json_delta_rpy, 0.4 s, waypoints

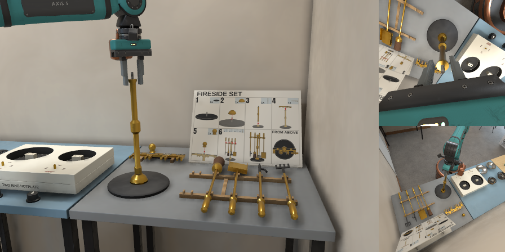R 589 -432 339, 0 -1 -100, -72 70 0, 36. Base. Camera -295 -881 425, 93 29 -23, 29 -96 -2

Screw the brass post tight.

{"arm": {"position": {"x": 0.5, "y": 2.0, "z": 0.0}, "rotation": {"roll": 0.1, "pitch": 0.1, "yaw": -0.6}, "grip": 0.19}}
